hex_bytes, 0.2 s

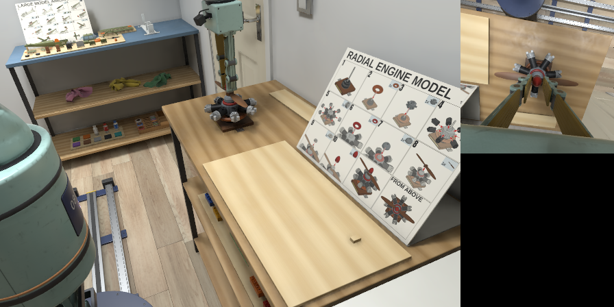R -42 408 1073, 0 100 0, -39 0 92, 32. Camera 1353, -5 53 84, 100 9 0

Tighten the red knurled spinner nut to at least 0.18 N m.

800800800800800800DF9
